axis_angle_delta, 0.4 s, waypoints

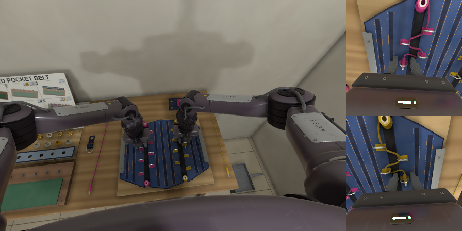R 463 -103 873, 0 0 -100, 1 -100 0, 34. L 460 114 874, 0 1 -100, 0 -100 -1, 34. Base. Camera 129 -8 1592, 56 -7 -82, -12 -99 0

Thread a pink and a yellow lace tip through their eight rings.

right position: -2.8 -0.1 -0.3
left position: -2.7 -0.1 -0.3; rotation: 0.05 -0.99 -0.13 0.1
base: 0.0 0.0 0.0
